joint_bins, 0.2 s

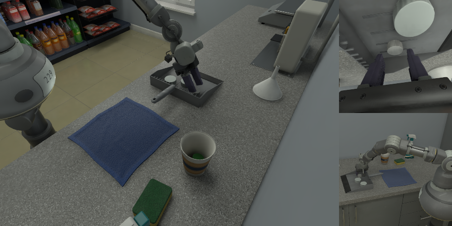R joints -20 76 -33 71 19 18 39, 710 -61 954, 38 -34 -86, 66 75 0, 46. Torso joints 313. Camera 520 -688 1440, 10 71 -70, 99 -14 0

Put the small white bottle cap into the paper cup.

129 132 128 124 128 128 129 110 128
